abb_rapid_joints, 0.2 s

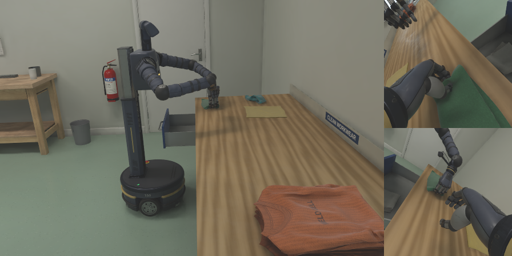R joints 49 60 -48 95 118 -67 -62, 505 -219 937, 4 30 -95, 14 94 30, 44, tips 15 18 125, 21 76 125, 4 76 126, -12 77 122, -28 79 109. L joints 74 28 -93 89 94 -50 -34, 502 11 816, 0 6 -100, -3 100 6, 7, tips 15 -40 121, 21 -62 124, 4 -62 124, -13 -60 122, -27 -61 109. Torso joints 665. Base. Camera 480 -2318 1490, -5 94 -34, 100 4 -4
T_ROB_R: MoveAbsJ [49.4,59.7,-47.9,95.3,117.8,-66.6,-61.5], vmax, fine, tool0;
T_ROB_R: g_MoveTo 43.6;
T_ROB_R: Set_thumb [14.5,17.7,124.5];
T_ROB_R: Set_index [20.9,76.1,125.4];
T_ROB_R: Set_middle [4.0,76.5,125.6];
T_ROB_R: Set_ring [-12.5,76.8,121.6];
T_ROB_R: Set_little [-27.6,78.5,109.4];
T_ROB_L: MoveAbsJ [73.9,28.3,-93.2,89.0,94.3,-49.8,-34.1], vmax, fine, tool0;
T_ROB_L: g_MoveTo 6.9;
T_ROB_L: Set_thumb [15.0,-40.0,121.4];
T_ROB_L: Set_index [21.2,-61.9,124.1];
T_ROB_L: Set_middle [4.1,-62.0,124.4];
T_ROB_L: Set_ring [-12.5,-59.8,121.9];
T_ROB_L: Set_little [-27.0,-61.5,109.2];
Set_torso [664.9];
Set_base [0.0,0.0,0.0];

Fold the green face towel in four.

T_ROB_R: MoveAbsJ [49.5,59.6,-47.9,95.2,117.8,-66.7,-61.5], vmax, fine, tool0;
T_ROB_R: g_MoveTo 43.9;
T_ROB_R: Set_thumb [14.6,17.4,124.5];
T_ROB_R: Set_index [20.9,76.2,125.3];
T_ROB_R: Set_middle [4.0,76.0,125.5];
T_ROB_R: Set_ring [-12.4,76.4,121.6];
T_ROB_R: Set_little [-27.5,78.7,109.4];
T_ROB_L: MoveAbsJ [73.7,28.7,-93.2,88.9,94.5,-49.9,-34.7], vmax, fine, tool0;
T_ROB_L: g_MoveTo 0.0;
T_ROB_L: Set_thumb [16.6,-46.3,119.4];
T_ROB_L: Set_index [20.1,-54.8,122.5];
T_ROB_L: Set_middle [4.2,-58.9,123.7];
T_ROB_L: Set_ring [-12.5,-59.6,121.8];
T_ROB_L: Set_little [-27.1,-61.4,109.2];
